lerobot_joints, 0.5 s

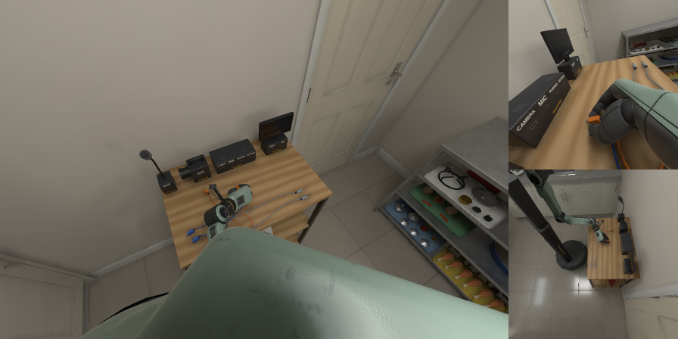R joints 57 -3 99 -40 -55 114, 296 -520 881, 48 -57 -67, -79 -61 -5, 0, tips 13 46 146, 22 73 150, 8 54 76, -14 52 68. Torso joints 722. Base. Head -71 53. Camera 54 -70 1694, 20 -57 -80, -95 -32 0
{"j1.pos": 57.2, "j2.pos": -2.6, "j3.pos": 98.5, "j4.pos": -39.7, "j5.pos": -54.9, "j6.pos": 114.3, "grip.pos": 0, "thumb_x.pos": 12.6, "thumb_y.pos": 45.5, "thumb_z.pos": 146.1, "index_x.pos": 21.7, "index_y.pos": 73.1, "index_z.pos": 149.7, "middle_x.pos": 8.2, "middle_y.pos": 53.9, "middle_z.pos": 75.8, "ring_x.pos": -14.2, "ring_y.pos": 52.1, "ring_z.pos": 67.5, "t1.pos": 722.0, "forward.pos": 0.0, "left.pos": 0.0, "turn_left.pos": 0.0, "pan.pos": -71.0, "tilt.pos": 53.0}

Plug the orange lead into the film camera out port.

{"j1.pos": 58.0, "j2.pos": -5.2, "j3.pos": 105.4, "j4.pos": -37.4, "j5.pos": -57.8, "j6.pos": 110.3, "grip.pos": 11, "thumb_x.pos": 18.9, "thumb_y.pos": 34.6, "thumb_z.pos": 148.0, "index_x.pos": 20.8, "index_y.pos": 77.2, "index_z.pos": 149.7, "middle_x.pos": 8.2, "middle_y.pos": 53.6, "middle_z.pos": 86.7, "ring_x.pos": -13.4, "ring_y.pos": 48.9, "ring_z.pos": 78.6, "t1.pos": 722.0, "forward.pos": 0.2, "left.pos": 0.0, "turn_left.pos": 0.0, "pan.pos": -71.0, "tilt.pos": 53.0}
